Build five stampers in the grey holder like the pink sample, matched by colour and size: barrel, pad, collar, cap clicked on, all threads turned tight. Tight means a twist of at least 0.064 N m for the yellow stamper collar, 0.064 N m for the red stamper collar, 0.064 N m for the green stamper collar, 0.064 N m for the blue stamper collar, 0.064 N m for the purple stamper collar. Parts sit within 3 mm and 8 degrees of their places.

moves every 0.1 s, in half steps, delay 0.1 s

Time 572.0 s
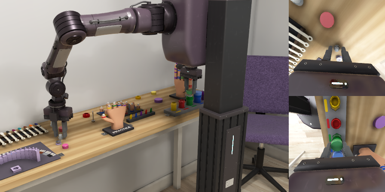C519 R561630652500600500433500574038e617527687 L411649562500600500597500475030e441530515

R502524501
R502524501
R500520500
R503520499
R503520499
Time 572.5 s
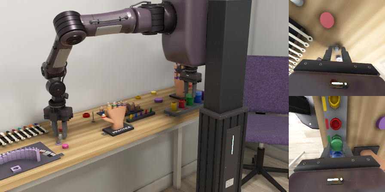C519 R561636652500600501432499574038e615530687 L411649562500600500597500475030e441530515

R503520499
R503518499
R503510499
R503504499
R503502499
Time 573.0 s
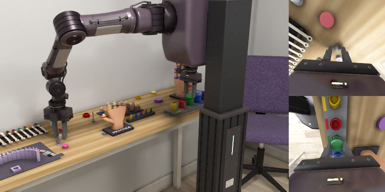C519 R561636652500600500432500574038e616530687 L411649562500600500597500475030e441530515

hold
hold
hold
R503500499
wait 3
R503500499500500500511 L503498499500500500480
hold
hold
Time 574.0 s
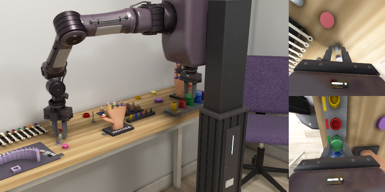C519 R561636652500600500433500574038e616530687 L411649562500600500597500476028e441530515

hold
hold
hold
R501498498
R500484500500502500500 L506486502
R499466502499506502500 L513472506
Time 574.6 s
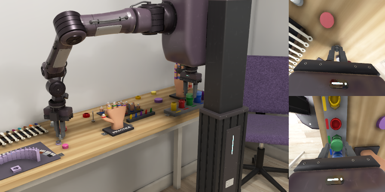C519 R561634652500600500433500574049e616529687 L411648562500600500597500475013e441530514

R486458510499514502500 L535466523
R469460518499522502500 L560468543
R444480533498532503500 L579472562
R421500546497544505500 L594476572
R409516552496554507500e444508508 L599478576
